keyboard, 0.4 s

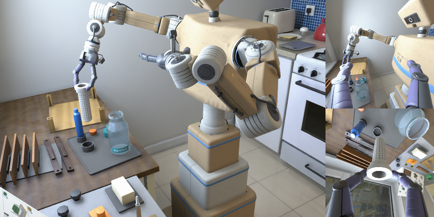R -349 455 1156, -28 86 -41, 83 0 -56, 52, tips 0 -35 146, 0 33 146. L -6 273 948, -20 7 98, 98 -2 20, 126, tips 0 75 146, 0 -74 147. Base. Camera 773, -2 45 90, 100 4 0

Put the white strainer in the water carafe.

R> d65 r45 s9 x15
